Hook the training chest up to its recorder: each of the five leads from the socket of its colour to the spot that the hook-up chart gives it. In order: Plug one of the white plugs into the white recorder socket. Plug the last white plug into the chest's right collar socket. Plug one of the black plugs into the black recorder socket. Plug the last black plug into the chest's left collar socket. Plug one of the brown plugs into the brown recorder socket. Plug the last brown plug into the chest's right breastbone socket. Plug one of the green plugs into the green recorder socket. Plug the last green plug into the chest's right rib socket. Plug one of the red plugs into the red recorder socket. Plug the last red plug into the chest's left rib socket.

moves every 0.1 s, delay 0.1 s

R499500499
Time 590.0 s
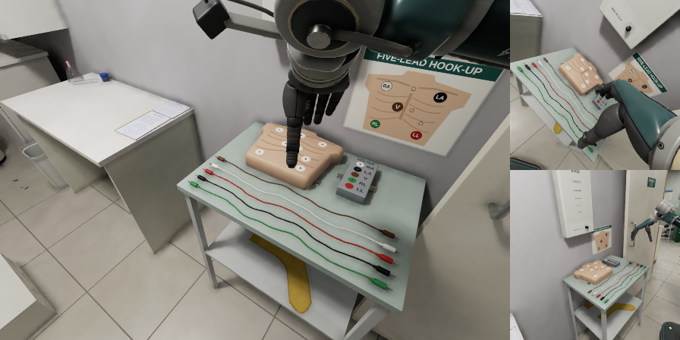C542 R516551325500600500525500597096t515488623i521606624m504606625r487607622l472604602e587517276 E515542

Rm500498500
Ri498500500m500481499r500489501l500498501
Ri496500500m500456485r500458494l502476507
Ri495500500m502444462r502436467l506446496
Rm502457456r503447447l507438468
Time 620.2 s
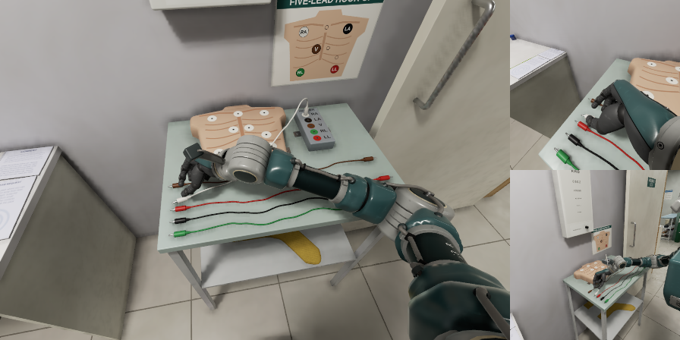C550 R456618332444579475459500591008t516531624i515564625m506543574r490540566l479539560e572597301 E490550

R495507496t499500500
R497503498
hold
hold
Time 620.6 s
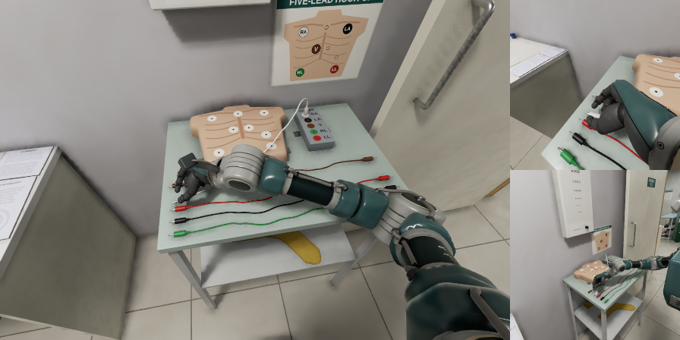C550 R454620330444579475459500591008t515531624i515564625m506543574r490540566l479539560e570600300 E490550

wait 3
R500506502
R500512506501500499500
R500516505
R500514502
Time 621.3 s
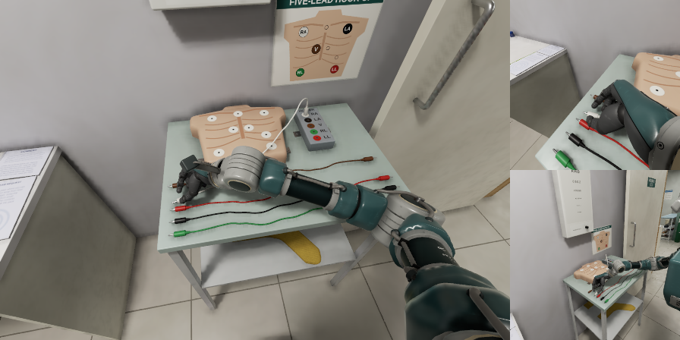C550 R454624332444579475459500591008t515531624i515564625m506543574r490540566l479539560e570601299 E490550

R500512500
R500508499t500502500i500497500
R499504499t500504500i500495500
R499503499
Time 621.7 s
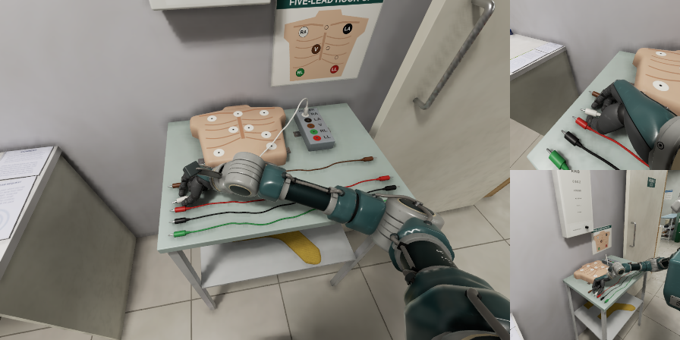C550 R454628333444579475459500591007t516531624i515562625m506543574r490540566l479539560e570602298 E490550

R499503499t499503500i500495500
Rt499504500i501495500
Ri501494500
Rt499502499i501497499
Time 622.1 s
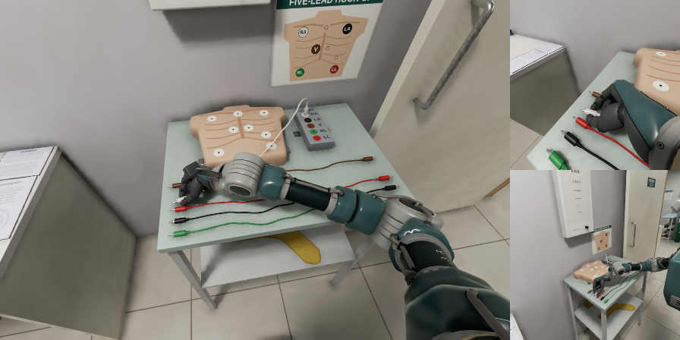C550 R454628333444579475459499591002t516534625i516558626m506543574r490540566l479539560e570603298 E490550

Rt499506498i501493497m500500499r500500499l500501499
Rt499510496i501489495m500500497r500500497l501500497
Rt499511497
Rm500500497r500500497l501501497
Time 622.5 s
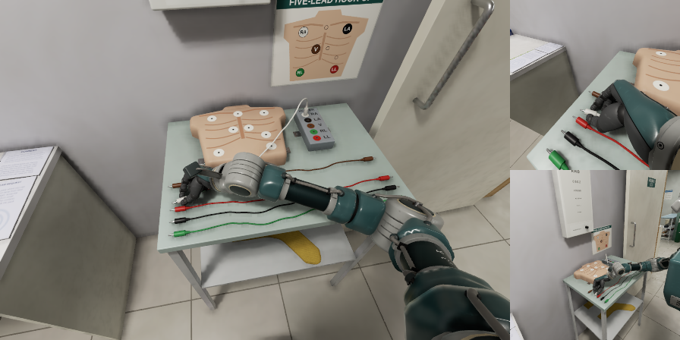C550 R454628333444579475459500591001t517534624i516556625m506544572r490540564l479539558e570603298 E490550

Rt499511497m500500497r500500497l501500497
R500499500m500500497
R500495502m500500497r500500497l500500498
R500486505
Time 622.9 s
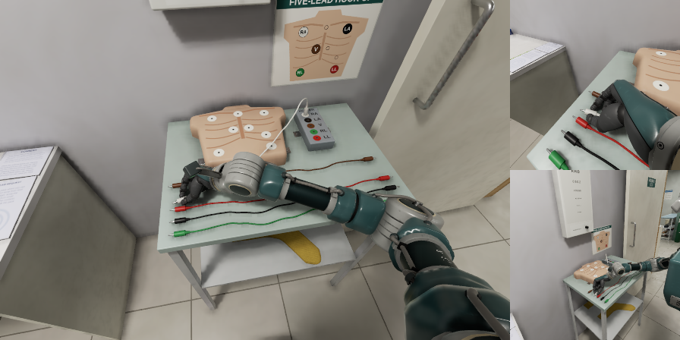C550 R454628333445579475459500591001t516534624i516556625m506544569r491540561l480539555e570602298 E490550

R501477508501500499500t501508498i501494498m500500497r499501497l500500498
R501470514504499495500t501505499i500497499m500500497l500501498e496477518
R501466520508497490500r499502499l500501499
R501466525513494485500m500501500r500501501
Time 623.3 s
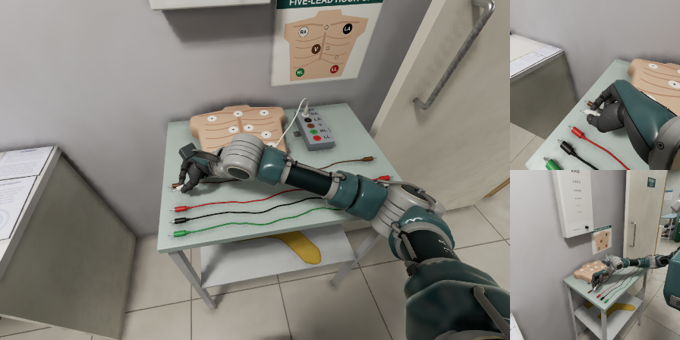C550 R455618338448583478458498591002t515534624i516557625m506544566r490541558l479540552e569597302 E490550

R501469526516493481500m500500501l500500501
R501472527518492478500
R501474529518492478500
R501476530518492478500
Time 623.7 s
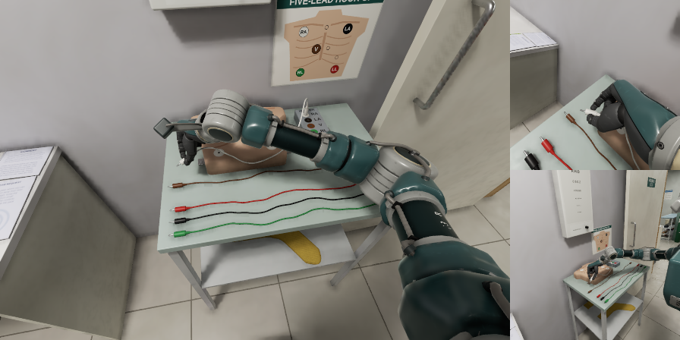C550 R457606350475597495447491585002t515534624i516557625m507544566r490542559l478540553e562582313 E490550

R501478531519492479500t502506498i501494498
R501481532519492479500t502507498i501493498m500500499
R501484533519493478500t502506498i501494498
R501487533518493478500t501507498i501493498r500501499l500501499e480474507
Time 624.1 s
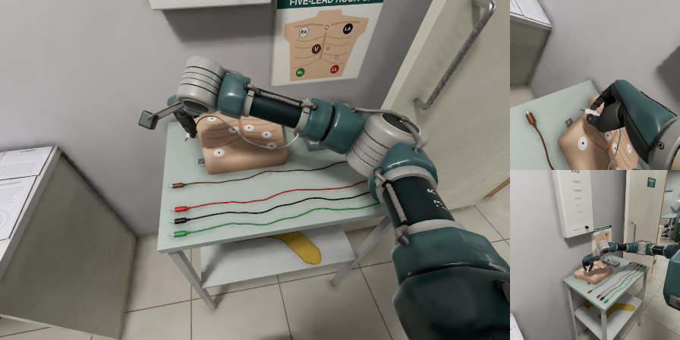C550 R459597365505598519435489575001t516534624i516557625m507544566r490542559l478540553e553569319 E490550

R501491534518492479500t500508498i501492498m500501499r500501498e482478505
R500495536519492479500t500510497i501491497m500501498e482484503
R500501537519492479500t501511497i502490497r500501498l500501499e481489502
R501509537518492479500t501511496i502490496
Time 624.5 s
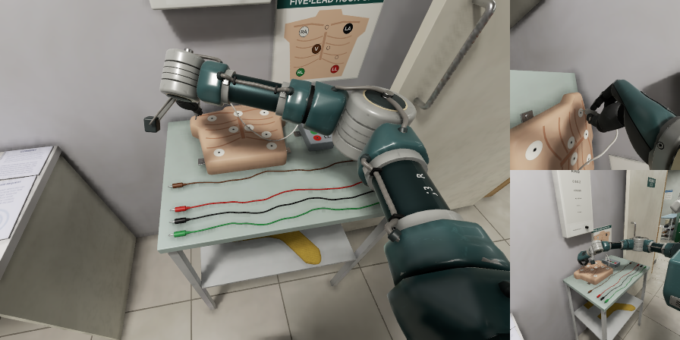C550 R461593382531583546424493564001t516535624i516557625m507545564r490542557l478541552e545559321 E490550

R503517535517493481500m500500499
R506524529513495487500
R507528521507497493500
R506524513503499497500t501509497i501492497l501500499
